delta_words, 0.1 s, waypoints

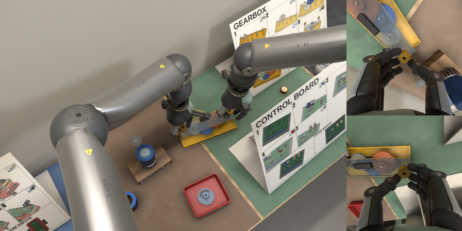R 153 888 462, -1 100 0, 92 1 40, 13, tips 0 -15 144, 23 15 146, 0 16 146, -23 14 146. L -20 887 418, 0 100 -1, -37 -1 -93, 13, tips 0 15 144, 23 -15 147, 0 -15 146, -23 -9 145. Base. Camera 961, -4 89 46, 100 5 0

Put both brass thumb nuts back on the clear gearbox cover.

R down 5 tipaway 0 close 13t500504498i500496499m500495498r500500500 L down 5 tipaway 0 close 12t500492497i500506498m500509497r500499500 B500500500
